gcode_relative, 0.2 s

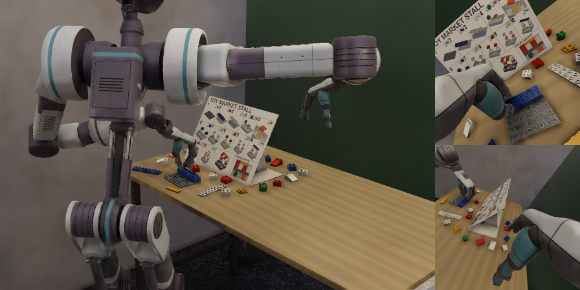R 424 -593 273, -10 8 -99, 78 63 -3, 119, tips 21 -14 152, 30 130 154, 6 130 155. L 451 -83 55, 1 0 -100, -73 69 0, 13, tips 22 -40 153, 30 -74 155, 6 -72 155. Base. Camera -1552 -538 826, 94 15 -32, 16 -99 0

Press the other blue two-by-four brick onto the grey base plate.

T2 G91 G1 X0.0 Y0.1 Z-0.7 A0.5 B0.1 C0.0 S5.1
T2 M100 (thumb) 0.1 -2.3 0.0
T2 M100 (index) 0.0 3.1 0.1
T2 M100 (middle) 0.0 3.2 0.1
